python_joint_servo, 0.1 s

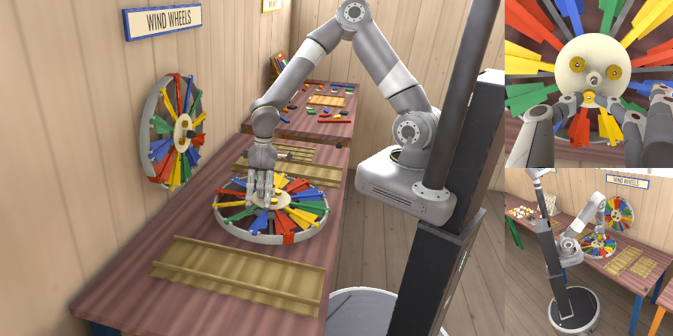R joints 5 40 47 119 -56 47 -70, 441 270 882, -1 2 -100, -62 79 3, 17, tips 0 -21 175, 30 111 168, 0 20 177, -30 111 168. Torso joints 770. Base. Camera -291 1059 1520, 63 -63 -46, -70 -71 2
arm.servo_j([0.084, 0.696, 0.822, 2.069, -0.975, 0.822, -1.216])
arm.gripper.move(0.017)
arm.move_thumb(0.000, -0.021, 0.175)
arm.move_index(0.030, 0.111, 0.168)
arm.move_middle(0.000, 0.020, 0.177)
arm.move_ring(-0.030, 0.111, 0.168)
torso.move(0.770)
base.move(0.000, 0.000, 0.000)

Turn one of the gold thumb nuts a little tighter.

arm.servo_j([0.065, 0.679, 0.796, 2.080, -0.948, 0.795, -1.075])
arm.gripper.move(0.003)
arm.move_thumb(0.000, 0.006, 0.161)
arm.move_index(0.030, 0.105, 0.171)
arm.move_middle(0.000, -0.021, 0.155)
arm.move_ring(-0.030, 0.109, 0.170)
